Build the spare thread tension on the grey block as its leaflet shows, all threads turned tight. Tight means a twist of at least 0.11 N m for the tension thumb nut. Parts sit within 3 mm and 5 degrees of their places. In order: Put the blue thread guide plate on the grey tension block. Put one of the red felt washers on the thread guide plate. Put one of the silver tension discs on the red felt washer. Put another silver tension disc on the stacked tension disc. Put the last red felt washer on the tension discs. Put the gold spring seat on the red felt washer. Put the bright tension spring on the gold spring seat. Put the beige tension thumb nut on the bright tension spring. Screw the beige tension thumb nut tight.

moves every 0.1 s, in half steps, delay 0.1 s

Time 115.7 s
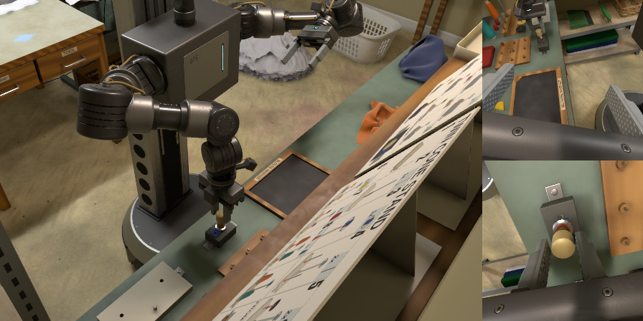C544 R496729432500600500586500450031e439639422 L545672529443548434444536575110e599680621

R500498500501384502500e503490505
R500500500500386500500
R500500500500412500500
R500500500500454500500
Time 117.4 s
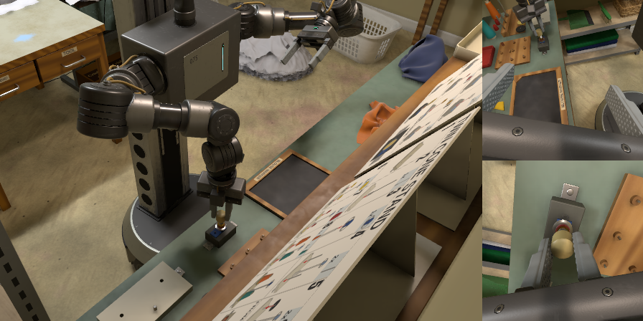C544 R496729432500600500591500458025e439639422 L545672529443548434444536575110e599680621

R500500500500612500500
R498500501499614498500e498504499
R498500501499616498500
R498500501500616500500
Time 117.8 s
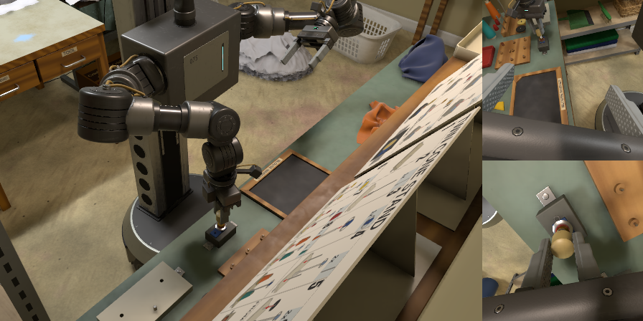C544 R496729432500600500531500405025e439640421 L545672529443548434444536575110e599680621

R498500501500614500500
R498500501500614500500e499504498
R498500501500616500500
R498500501500614500500
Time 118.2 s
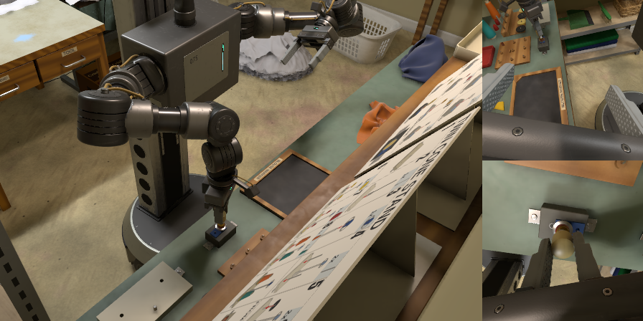C544 R496729432500600500451500413025e439642420 L545672529443548434444536575110e599680621

R498500501500614500500e499504498
R499500502500616500500
R499500502500614500500
R499500502500614500500
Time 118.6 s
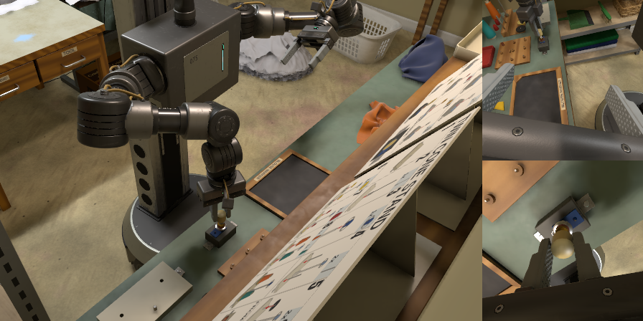C544 R496729432500600500403500477025e439643420 L545672529443548434444536575110e599680621

R501500502500614500500e502504499
R501500502500614500500
R501500502500614500500e502486506
R501500502500614500500
